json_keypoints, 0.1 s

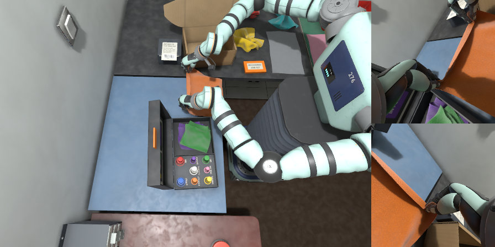R 568 -224 86, -1 -8 -100, 100 -5 0, 0, tips 11 34 105, 18 39 104, 5 42 107. L 578 -25 88, -1 0 -100, -90 43 0, 0, tips 14 -37 104, 19 -43 106, 3 -37 105. Base. Camera 601 379 870, -2 -39 -92, -100 1 2
{"right": {"points": [568.6, -214.1, 205.7, 557.6, -223.4, 86.2, 577.6, -224.4, 86.1], "thumb": [11.4, 34.3, 105.2], "index": [18.1, 38.5, 104.3], "middle": [4.8, 42.0, 107.0]}, "left": {"points": [578.7, -24.9, 208.2, 569.1, -20.5, 88.3, 587.1, -29.2, 88.2], "thumb": [14.4, -37.5, 103.7], "index": [18.9, -42.9, 105.8], "middle": [3.4, -37.3, 104.7]}, "base": [0.0, 0.0, 0.000]}

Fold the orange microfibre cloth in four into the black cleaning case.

{"right": {"points": [569.9, -214.4, 206.0, 558.6, -224.1, 86.5, 578.6, -225.2, 86.4], "thumb": [15.4, 59.1, 94.3], "index": [15.5, 24.6, 97.2], "middle": [4.1, 31.0, 100.9]}, "left": {"points": [580.6, -23.6, 207.6, 571.0, -19.2, 87.7, 589.0, -27.8, 87.6], "thumb": [15.6, -58.4, 93.1], "index": [15.0, -22.5, 95.4], "middle": [4.4, -30.0, 100.2]}, "base": [-0.1, 0.0, 0.000]}
